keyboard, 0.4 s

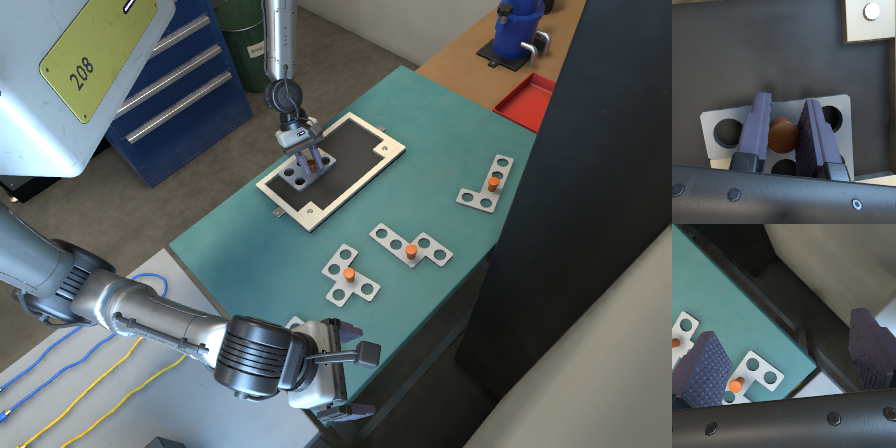R -53 611 154, 57 82 7, 12 0 -99, 94. L -155 775 679, 25 85 -47, -88 0 -47, 23. Base. Camera 820, -10 83 54, 99 12 0

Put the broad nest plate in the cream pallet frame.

L> a1 f3 x23
